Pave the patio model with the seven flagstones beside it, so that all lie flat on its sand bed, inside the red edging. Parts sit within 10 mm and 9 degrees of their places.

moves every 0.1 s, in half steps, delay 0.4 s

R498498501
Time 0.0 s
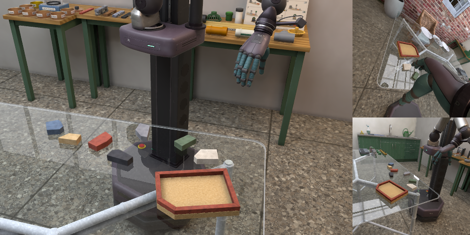C530 R568605489500600500443500418096t515488623i521606624m504606625r487607622l472604602e527501559

hold
Ri501500500r500489501l500498501
Ri502500500m501500500r500458494l502476507
Ri502500500m502500500r502437467l506446496
Rm502500500r503451448l507440468
Rl505463455
Rl501490466
Rl500500486
Rr500500495l500501494
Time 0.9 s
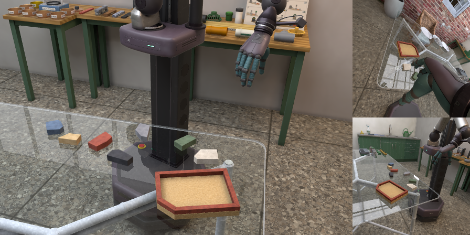C530 R568605489500600500443500418096t515488623i523605624m505606625r488561612l474575609e527501559

B499504500
Rr500500498 B498513500
Rr500500499 B496526500
B494539500
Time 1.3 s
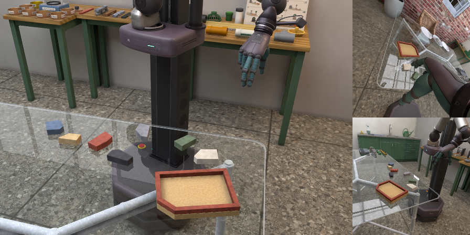C530 R568605489500600500443500418096t515488623i523606624m506606625r490540571l478538563e527501559

B492549500
B491554500
B491555500
B491553500
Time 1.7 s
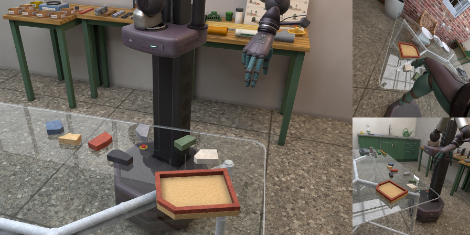C530 R572605487500600500443500418096t515488623i523606624m506606625r490540567l479539560e531501557

B492548500
B493539500
B495528500
B498515500
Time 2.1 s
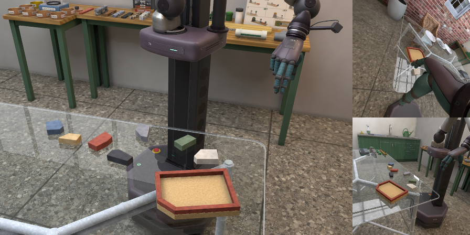C530 R593605477500600500443500418096t515488623i523606624m506606625r490540566l479539560e551501547

hold
hold
hold
hold
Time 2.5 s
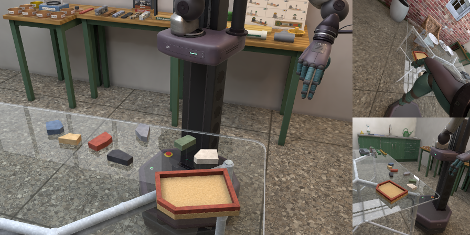C530 R609605469500600500443500418096t515488623i523606624m506606625r490540566l479539560e567500540

hold
hold
hold
hold
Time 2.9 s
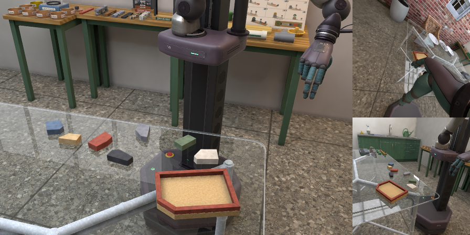C530 R609605469500600500443500418096t515488623i523606624m506606625r490540566l479539560e568500540

R496498502t500511501i500485501m500488500
R491500500501498497500
R479504498503496497500t500513501i500488500m500488500
R463512495507492495500t500510500m500490500
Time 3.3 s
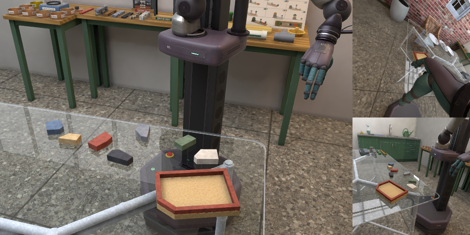C530 R610605469500600500443500418096t515488623i523606624m506606625r490540566l479539560e568501539

R442524493510488493500t500505500i501496500m500495500
R423536488514484492500i501500500m501500500
R404548486517480490500t500509500i500494500m500496499r500501499l500500499
R392560482519476489500t500501500i500499500m500499500r500501500
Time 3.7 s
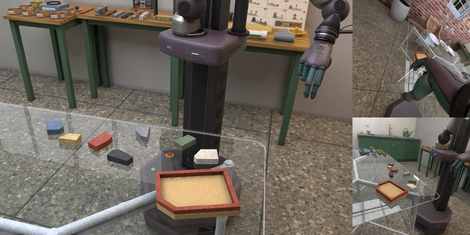C530 R608605469501600501444501417075t515501625i523590625m506593625r490540566l479539560e567500539

R383568484517474490500t500509500i499495500m500494500r500500499
R381576483516474491500t500498500i500502500m500500501r500500501
R380580485511474495500l501500501
R380582485507474497500m500502500
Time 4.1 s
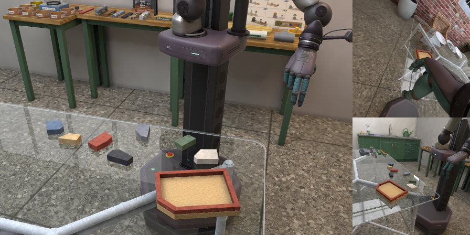C530 R597611467505600509451510413063t515509625i524585625m506587625r490540566l478539559e561497537

R380584485504474498500t500498500
R382584486500474500500
R381582487494474501500
R381580489490474502500
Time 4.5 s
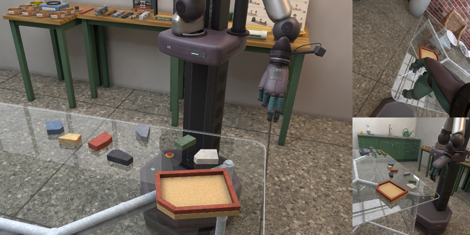C530 R579623464507598518465519408063t515508625i524586625m506586626r490540566l479539560e554497529

R382574491486474502500
R385564492481474502500
R390552490477474502500
R400542487475476502500
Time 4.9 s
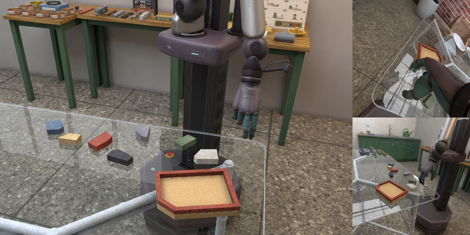C530 R560637462504598518478519404065t515507625i524587625m506587625r490540567l479539560e554502521

R416532487477480502500
R432528491481484502500
R455520496
R471516500492494501500
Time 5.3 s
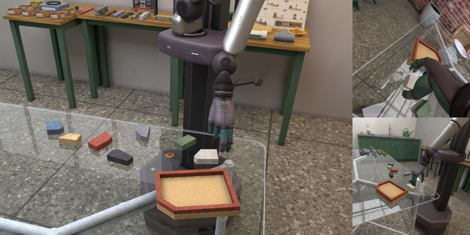C530 R542648460501599510491511401065t515507625i524587625m506587625r490540567l479539560e574519520

hold
hold
hold
hold
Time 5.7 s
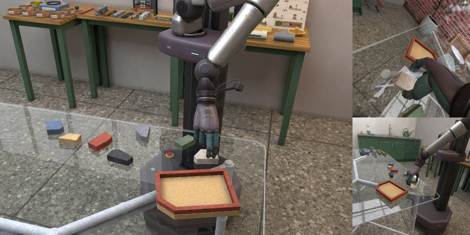C530 R532652458500600501500501400065t515507625i524587625m506587625r490540567l479539560e581536516

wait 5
R499498503
hold
hold
R499510503t500504500i500495500m500495500e506518499
R499522503e507528495
R499530503t500504500i500495500m500495500e505536491
R499528503t500504500i500495500m500495500e506532493
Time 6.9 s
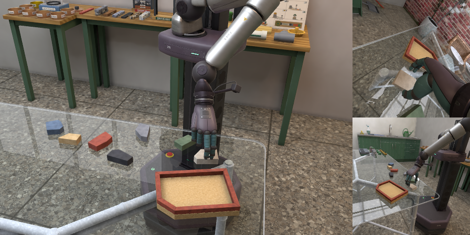C530 R531653458500600500500500400065t515507625i524587625m506587625r490540567l479539560e582539515

R499520503499500498500t500504500i500495500m500495500e507524497
Rt500504500i500495500m500495500
Rt500504500i500500499m500500499
Rt500502500i500499500m500499500r500500499
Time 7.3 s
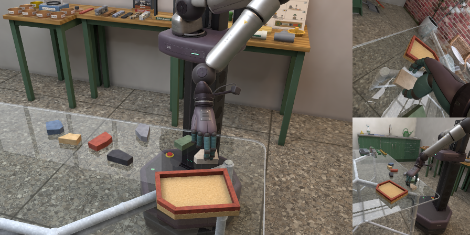C530 R531656458500600500501500400056t515511625i524582625m506582625r490540567l479539560e583542514

Rt501509499i500496500m500496499r500500498l500500498
Rt501514498i499492500m500491499r500500497l500500497
Rt501516497i499491499m500491498r500500497
R501498502t501518497i499490499m500490498r500500497l501500497
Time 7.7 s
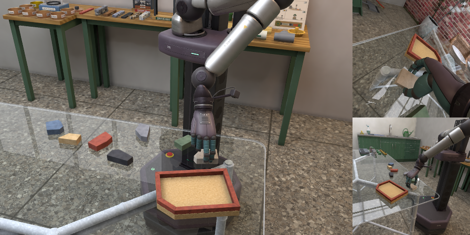C530 R531658458500600500500500400049t515514625i524578625m506578625r490540567l479539560e583545513

R500490500r500500497
R500480496500504500500r500500497l501501498
R499466487500512500500r500500497l500500498
R499454478500520500500
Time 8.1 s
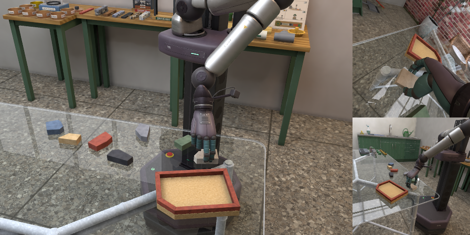C530 R531658458500600500500500400046t515516624i524577625m506577625r490540563l479539557e583545513

R501446467500530500500r500500497l500500498
R503446457500538500500
R504456450500546500500
R504470446500550500500r499501499l500501499
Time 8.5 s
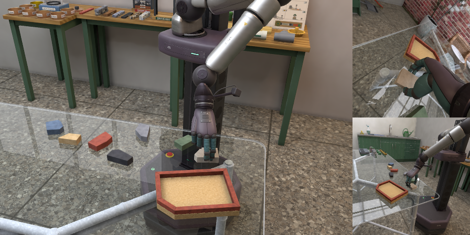C530 R531655457500600500497500400046t515515624i524576626m507577625r491540560l479539554e583543514

R504482444500552500500
R504490444500552500500
R504494444500552500500r500501499l500501499
R505496443500554500500
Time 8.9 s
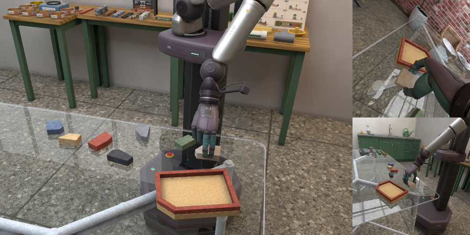C530 R531649451501600500480500402046t515515624i524576626m507577625r491540558l479539552e578531515

R505496443500554500500
R505496443500552500500r500502499l500501500e464508463
R504496444500552500500e468516462
R504496444500552500500e471526460
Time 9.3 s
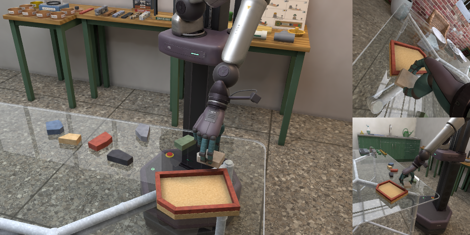C530 R532647441501600500451500413046t515515624i524576626m507577625r490541557l478541551e572525513

R504498444501552502500e476534460
R504496444500552500500
R504496444500552500500
R504496444500552500500
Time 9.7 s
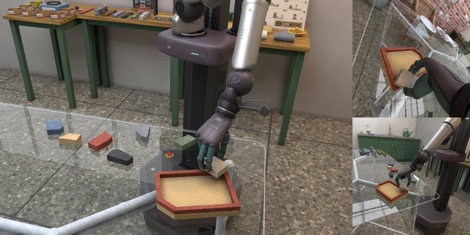C530 R533647432501600500428500430046t515515624i524576626m507577625r490543556l478542551e566526507

R504498444500552500500
R504498446500552500500
R503500453500546500500
R504500459500540500500
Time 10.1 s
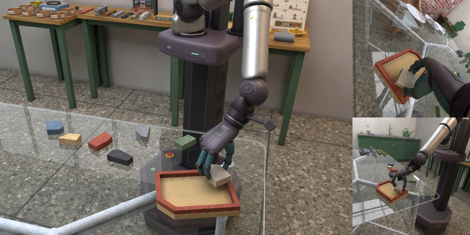C530 R533647422500600500412500453046t515515624i524576626m507577625r490543556l478542551e563531501

R503502472500528500500
R501502482500520500500
R500502491
hold
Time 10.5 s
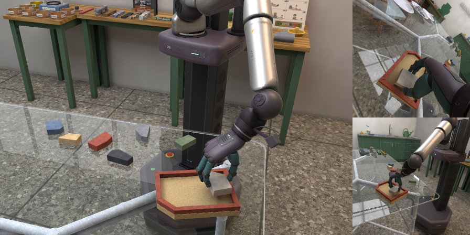C530 R534647414500600500402500479046t515515624i524576626m507577625r490543556l478542551e559541495

hold
hold
hold
hold
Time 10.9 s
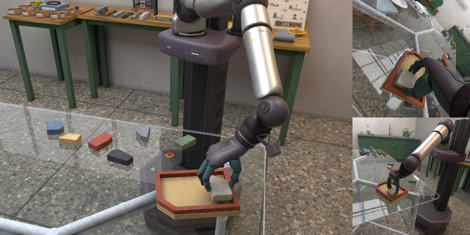C530 R534648410500600500401500490046t515515624i524576626m507577625r490543556l478542551e557549491

hold
R501500502
R503504503
R503510503
R503514501
R502514499
R502512499
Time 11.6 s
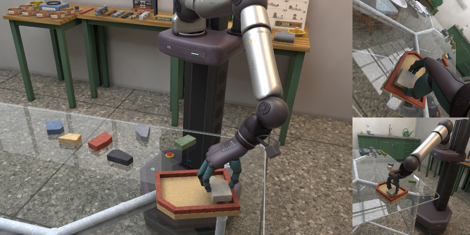C530 R534648410500600500401500490046t515515624i524576626m507577625r490543556l478542551e557549491

hold
R501502502
hold
hold
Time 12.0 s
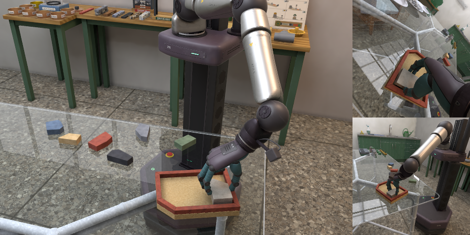C530 R535651410500600500401500490046t515515624i524576626m507577625r490543556l478542551e557551491

hold
R501500502t501509499i500495499m499495499
R501502502t501500500i500499500m500499500
R501500502t500498500i500502500m500502500
R501496502t500496500i500504500m500504500
R501490502t500496500i500506500m500506500r500499502l500499501
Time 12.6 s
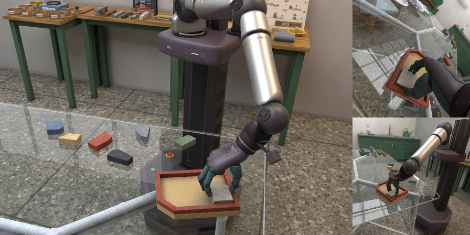C530 R535652410500600500401500490046t515515624i524576626m507577625r490543556l478542551e557553490

R499482503m500504500r500496503l501498505
R495476504t500499500i500502500r500499505l500499503
R489472509498496501500t500501500r500499503l501499505
R472478521500488500500r500501505l501499504
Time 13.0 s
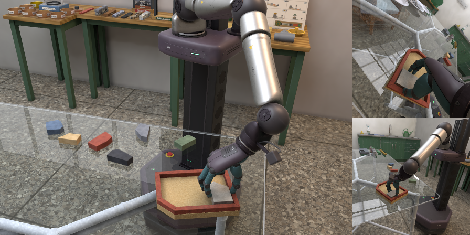C530 R535652409500600500401500490051t515513624i524579626m506579626r490543556l478542551e556553490

R452486534500480500500
R423492549500468500500r500501503l500499502
R401496563499460498500r500500502
R386496574500452500500l500500501
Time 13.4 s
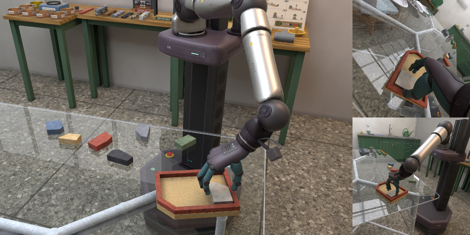C530 R535649410500600500401500489058t515510624i524583626m506583626r490541560l478540555e557551491

R379498582500450500500
R375498584500448500500r500499501
R374498586500448500500
R372498585500446500500
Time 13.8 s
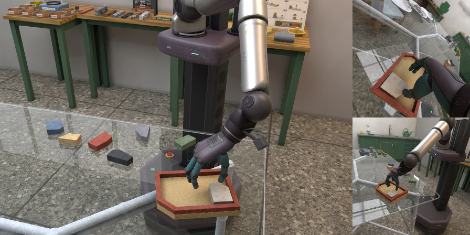C530 R525648415500600500403500475057t515511624i524583626m506583626r490541565l479539559e557540494

R374498586500446500500
R373500585497446499500
R376500586497446499500e449506479
R376506586499448498500e442522469
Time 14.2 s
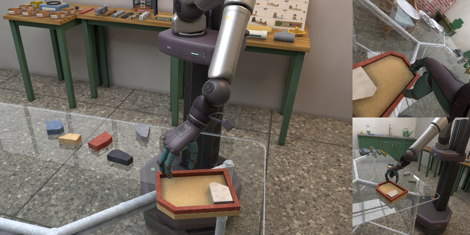C530 R506648427500600500413500450057t515511624i524583626m506583626r490540566l479539560e552529496

R380512584500448500500e430538461
R389520575500452500500e424548457
R405528566500458500500e425554459
R428528549499470498500e435550467
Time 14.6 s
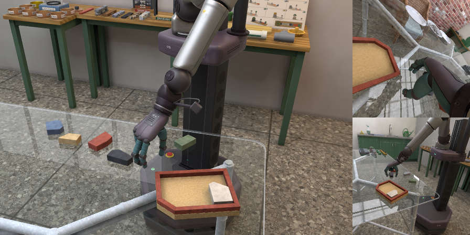C530 R486648440500600500432500427057t515511624i524583626m506583626r490540566l479539560e545527495

R452526534499480498500
R474518520
hold
R495504504
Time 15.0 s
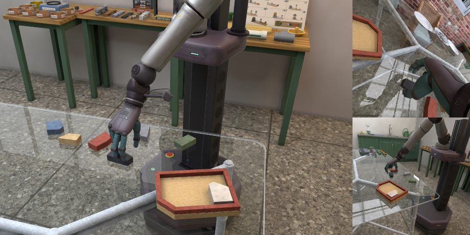C530 R468651452500600500453500412057t515511624i524583626m506583626r490540566l479539560e534533489

hold
hold
hold
hold
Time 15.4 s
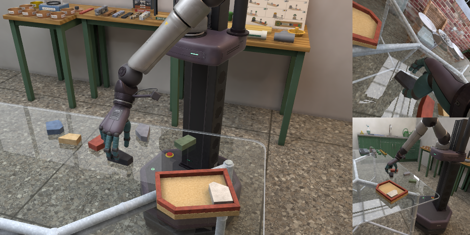C530 R462655456501600500461500408057t515511624i524583626m506583626r490540566l479539560e528538486

R498506501500498500500t500505500i500496500m500495500
R496514502
R496518502i500495500m500495500
R496518502t499504500i500495500m500494500
R498512501t499504500i500494500m500494500
Rt500504500i500494500m500494500
